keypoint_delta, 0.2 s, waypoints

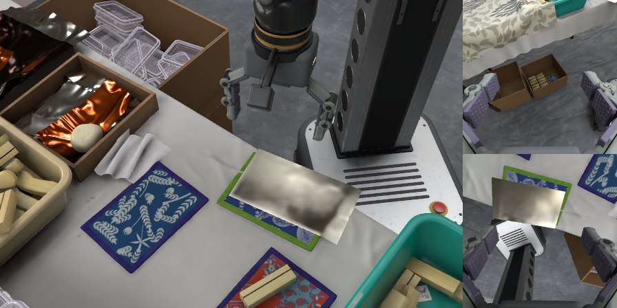R 43 528 451, -1 100 -4, -94 0 33, 106. L 752 534 403, -76 44 -48, -48 12 87, 106. Camera 1443, -2 79 61, 100 3 0

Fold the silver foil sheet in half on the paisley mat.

R536523499495500493510499527 L501500500
